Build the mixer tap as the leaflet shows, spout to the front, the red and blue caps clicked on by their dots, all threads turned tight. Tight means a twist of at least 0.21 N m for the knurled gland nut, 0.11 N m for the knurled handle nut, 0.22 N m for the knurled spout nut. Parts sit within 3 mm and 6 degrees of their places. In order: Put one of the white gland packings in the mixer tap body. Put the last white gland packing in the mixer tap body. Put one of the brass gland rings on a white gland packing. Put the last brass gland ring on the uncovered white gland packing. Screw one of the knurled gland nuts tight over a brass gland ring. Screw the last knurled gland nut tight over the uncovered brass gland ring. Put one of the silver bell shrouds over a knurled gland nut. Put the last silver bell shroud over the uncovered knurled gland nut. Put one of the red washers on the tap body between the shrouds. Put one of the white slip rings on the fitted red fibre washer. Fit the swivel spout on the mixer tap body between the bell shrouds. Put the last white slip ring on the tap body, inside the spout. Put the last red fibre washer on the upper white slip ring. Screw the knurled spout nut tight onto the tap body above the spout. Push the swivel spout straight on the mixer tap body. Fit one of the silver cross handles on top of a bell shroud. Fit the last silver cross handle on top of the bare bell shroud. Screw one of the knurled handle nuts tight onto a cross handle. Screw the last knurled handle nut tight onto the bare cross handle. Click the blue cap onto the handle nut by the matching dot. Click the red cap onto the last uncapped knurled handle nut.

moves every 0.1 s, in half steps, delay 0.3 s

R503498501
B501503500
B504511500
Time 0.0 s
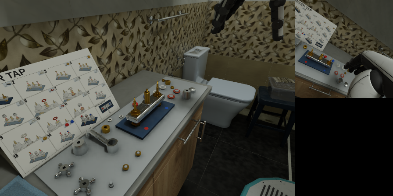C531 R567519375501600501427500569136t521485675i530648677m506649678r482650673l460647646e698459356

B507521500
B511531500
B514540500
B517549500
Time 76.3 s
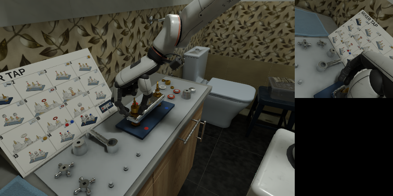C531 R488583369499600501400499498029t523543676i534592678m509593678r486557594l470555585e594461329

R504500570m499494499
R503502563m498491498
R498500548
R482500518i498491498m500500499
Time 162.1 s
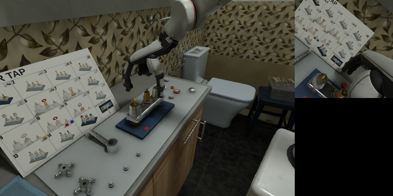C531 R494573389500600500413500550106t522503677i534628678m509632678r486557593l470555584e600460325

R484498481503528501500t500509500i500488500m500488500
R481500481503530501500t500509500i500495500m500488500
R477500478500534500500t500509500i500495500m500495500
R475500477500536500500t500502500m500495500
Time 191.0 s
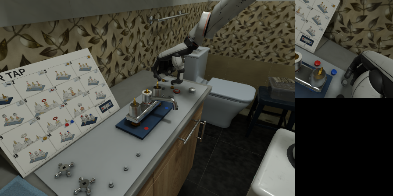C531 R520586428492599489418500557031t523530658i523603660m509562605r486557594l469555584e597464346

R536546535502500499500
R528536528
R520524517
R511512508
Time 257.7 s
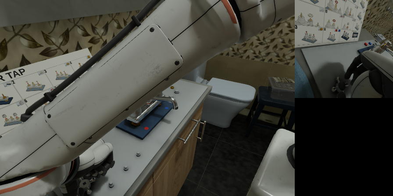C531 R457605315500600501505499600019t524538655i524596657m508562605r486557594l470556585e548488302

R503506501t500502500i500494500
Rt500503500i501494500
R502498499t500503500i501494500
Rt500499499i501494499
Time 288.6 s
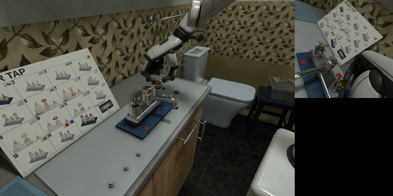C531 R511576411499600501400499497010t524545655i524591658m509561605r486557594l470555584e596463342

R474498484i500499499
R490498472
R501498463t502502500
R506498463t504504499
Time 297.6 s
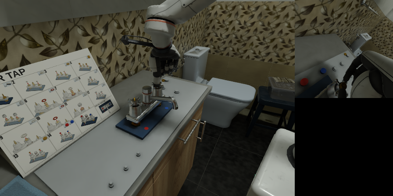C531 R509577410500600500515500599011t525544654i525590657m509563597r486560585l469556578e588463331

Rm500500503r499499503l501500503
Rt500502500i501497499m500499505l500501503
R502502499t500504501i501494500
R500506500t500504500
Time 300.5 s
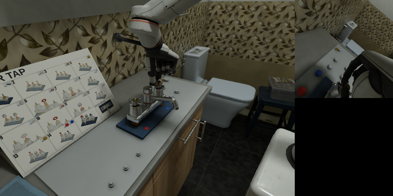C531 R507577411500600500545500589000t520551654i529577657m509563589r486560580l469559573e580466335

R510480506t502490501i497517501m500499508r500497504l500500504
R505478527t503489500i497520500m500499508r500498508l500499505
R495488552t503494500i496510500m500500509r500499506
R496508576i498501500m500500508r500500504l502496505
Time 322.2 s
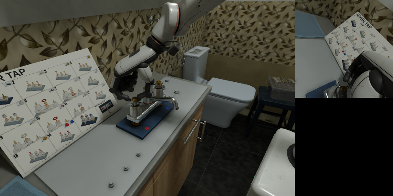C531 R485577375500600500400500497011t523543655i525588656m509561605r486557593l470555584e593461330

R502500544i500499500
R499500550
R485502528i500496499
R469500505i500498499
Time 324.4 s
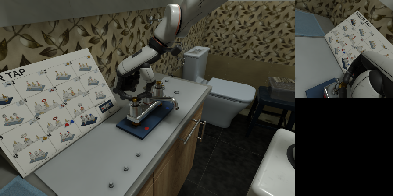C531 R487578378500600500400500497003t525548654i526583655m509562603r486557592l470555583e593462331

R502500499500504500500m500500496r500500496
R501500497500518500500t503521489m500500496r499501496l500501497
R503502496500534500500i498481489m500500496r499501496l500501497
R504502495500538500500m500500496r500501496l500501497
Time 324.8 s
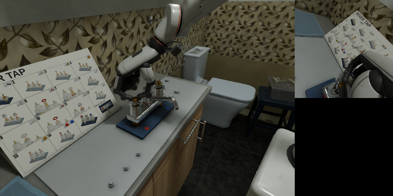C531 R487577378500600500400500497002t524549654i530582656m509562597r486557587l470556578e593462331

R502502495500538500500t505521489m500501496r500501497l500501497
R502502495500528500500
Rm500502498r499502498l500501498
R500502496502502499500t508522489l500501499
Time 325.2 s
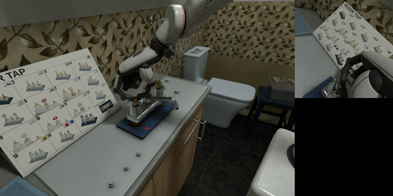C531 R487577378499600500403499525001t522549654i535581656m509562591r486558582l470558574e596460328

hold
Ri495481489r500502499
Rt509522488
R501504497499506498500
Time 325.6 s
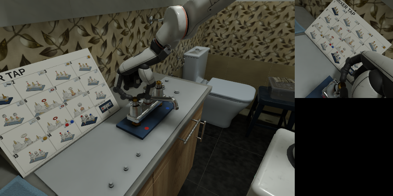C531 R487577378499600500405499530002t522550654i535581656m509564589r486559580l469559572e597460327

R502504499499518498500t506522488i504482489
R501504497500526500500
R501504497500526500500
R501504497500526500500
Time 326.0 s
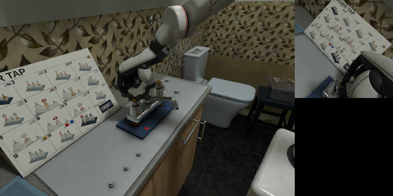C531 R487577378500600500406500533003t525549655i525582656m509564589r486561579l469559572e597460327

R501504497500528500500
R501504497502524499500
R499502498502516499500
hold
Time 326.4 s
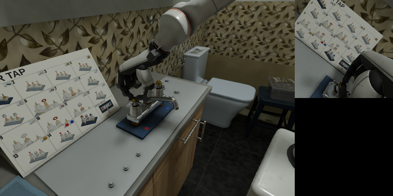C531 R487577378499600500416500553003t525549655i526582656m509564589r486561579l469559572e598460325

hold
hold
R499504498500510500500
R499504498500518500500
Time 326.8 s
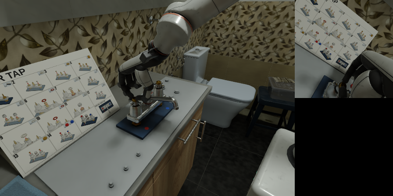C531 R487577378500600500419500559003t525549655i526582656m509564589r486561579l469559572e598460324

R499504498500522500500
R499504498500524500500
R499504498500532500500
R497502499500538500500
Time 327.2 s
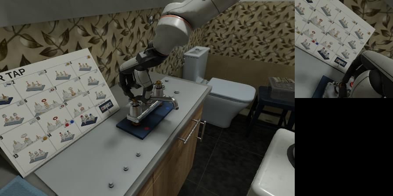C531 R487577378500600500426500567003t525549655i526582656m509564589r486561579l469559572e597460324

R497502499502526499500
hold
hold
R497502499500518500500
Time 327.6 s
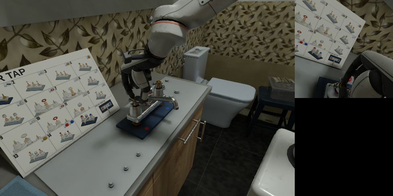C531 R487577377499600500442500581003t524549655i526582656m509564589r486561579l469559572e596460324

R497502499498538501500
R497504499500544500500
R497504499500540500500
R497504499500526500500
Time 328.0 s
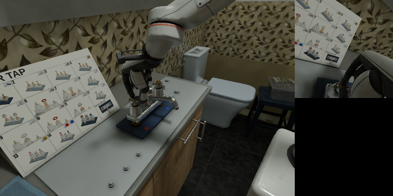C531 R487577377499600500454500589003t523549655i526582656m509564589r486561579l469559572e593461324

hold
hold
R498504501499520498500
R498504501499538498500
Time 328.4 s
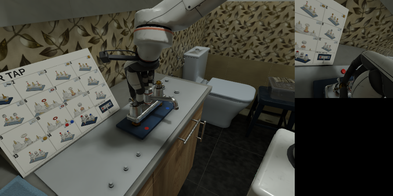C531 R487577377499600501472499596003t522549654i526582656m509564589r486561579l469559572e589462324

R500504500499544498500t510523488i503482491
R500504500500542500500
R498504501500528500500
R498504501
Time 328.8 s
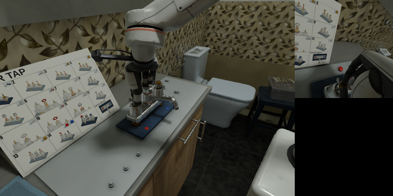C531 R487577377499600501489499599003t522549654i526582656m509564589r486561579l469559572e586463324

hold
hold
R498504501497520499500
R499504503497538499500
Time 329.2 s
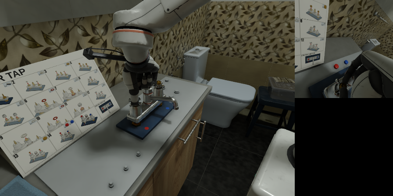C531 R487577377499600501505499600003t522549654i526582657m509564589r486561579l469559572e581464324

R498504501499546498500
R498504501500542500500
R499504503500526500500
hold
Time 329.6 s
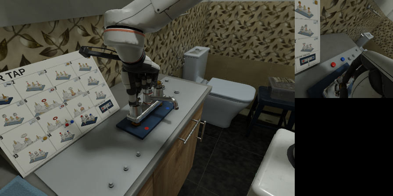C531 R487577377499600501527499596003t521549654i526582657m509564589r486561579l469559572e575467325

R499506503497504499500t512523488
hold
hold
R499504503t509517492i502486493
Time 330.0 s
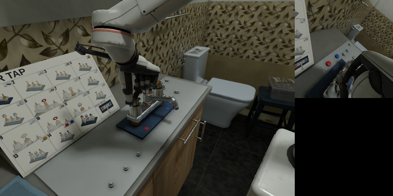C531 R487577377499600501537500593003t521549654i526583657m509564589r486561579l469559572e572468326

Rt503506498i500495498
Rt500499500i500501500
hold
R501502502t500498500i500502500
R503500501500500500500t500497500i500503500
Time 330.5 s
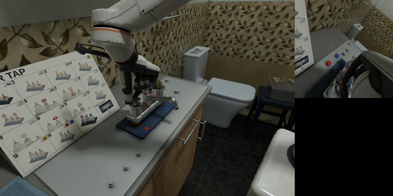C531 R487577377499600500537500593004t521549654i525583657m509564589r486561579l469559572e572469326

R504500500500498500500t501495500i499506500m500499502r500499502l500499502
R504498500500494500500t502495500m500499508
R504494500500492500500t503498500m500497511r500497508l501497507
R505494502500492500500t502501501m500499510r500498506l501499504
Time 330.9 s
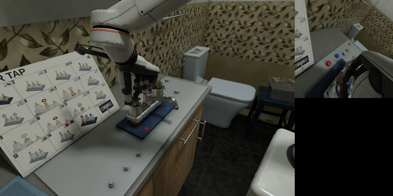C531 R487577378500600500537500593009t521545654i525587657m509564590r486561580l469559573e572469326

R505496502i500499500m500500507l501498507
R504496500501496502500m500500503r500500503l501499506
R504496500t500501500m500500503
R504498500500500500500r500500503
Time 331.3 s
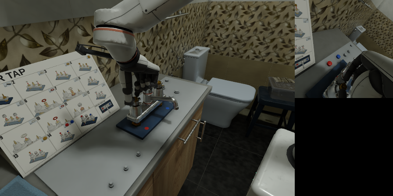C531 R487577378500600500532500595011t524544655i525590657m509561602r486558587l469557579e573468326

Rr500500503l500500501
Rr500500503
Rt500502500i500497500r500499503
R502500499t501505500i501494500
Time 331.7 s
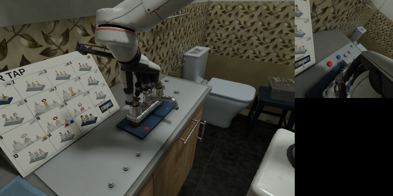C531 R487577378500600500531500595010t524544655i525589657m509561605r486558591l470555584e574467325

R499504498
Rt500499500i501494500
Ri500498500
Rt501506497i501492496m500500499r500501498l501500499
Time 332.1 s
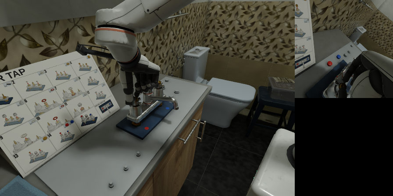C531 R487577377500600500531500595004t524548655i525585657m509561605r486557594l469555584e574468325

Rt502516492i503485491m500500496r500500496l501501496
Rt503522490i504480488m500500495r500500496
Rm500500495r500500496l501501496
Rt502522490i503479489m500500495r500500496l501501497
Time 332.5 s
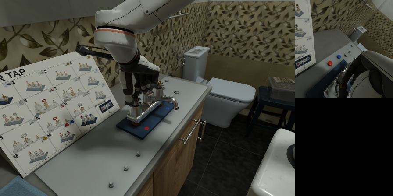C531 R487577377500600500531500595003t525548654i526582656m509561603r486557592l470556583e573468325

R500500500500502500500i502479488m500500496r500500496l501501497
R500500500500518500500m500500496r500501496l500501497
R500500500500534500500m500500496r499501496l500501497
R500502500500540500500m500500496r499501496l500501497
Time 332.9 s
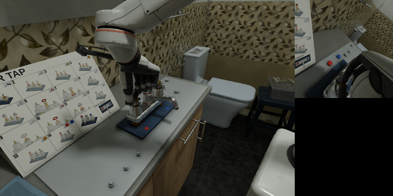C531 R487577377500600500533500595002t526548655i528582657m509561597r486557586l470557578e573468325

R500502500500540500500t503521489m500501496r499501497l500501497
R502502499500524500500
R502502499498508501500m500502498r500502498l500501498
hold
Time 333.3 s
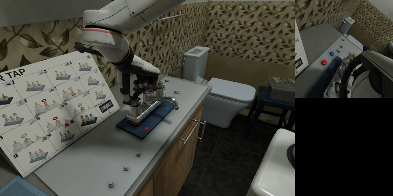C531 R487577377500600501557499582002t522549655i530582657m509562591r486558582l469559574e566472327

hold
R502502499499520498500t506521489r499502499
R502502499499538498500
R504502498498544501500
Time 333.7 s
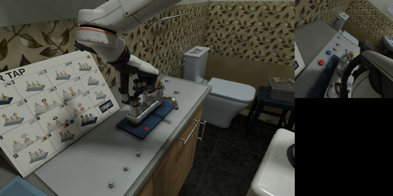C531 R487577377499600501560500580002t522549655i530582657m509564589r486560580l469560572e565472327

R504502498498542501500t509521489i500479487
R505502497498528501500
hold
hold
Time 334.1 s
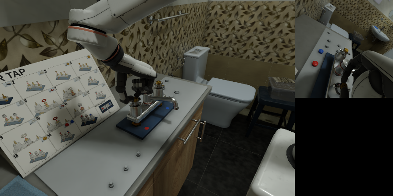C531 R487577378500600501581500559002t519550654i529582657m509564589r485561579l469560572e558478330

R508500494t509516492i501484491
Rt503506498i500494497
Rt500499500i500501500
hold
Rt499498500i500502500
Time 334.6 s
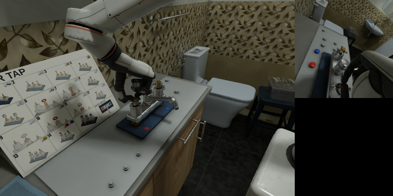C531 R486577378499600501582500557002t519549654i528582657m509564589r485561579l469560572e558478331

R504498498500500500500t499497500i500503500
R505488502500494500500t500494500i499507499m500499502r500499502l500499502
R506478508500488500500t502489500i498513499m500499508
R513470525500486500500t503488502i497513499m500499508r500497508l501497507
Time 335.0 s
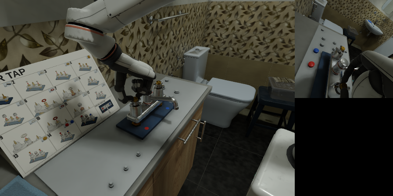C531 R487577377500600500583500556005t519547654i528584657m509564589r485561579l469560572e558478331

R517472545500484500500t503492501i497508500m500500509r500498505l502496506
R520480569500484500500t502497500m500500508r501496506l501498507
R521492584500484500500t502500499i499500500r501498505l500501504
R518504592503484501500m500500504l500501504
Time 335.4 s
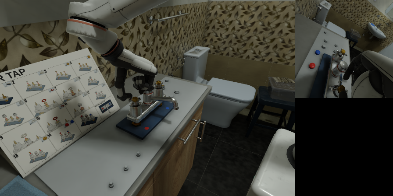C531 R488573381500600500578500563024t521535655i525598656m509562597r485558585l469557577e562475331

R517510590503486501500r500500503
R517518590503486501500r500501502
R515524591503484501500r499501502l501499501
R514534585503484501500
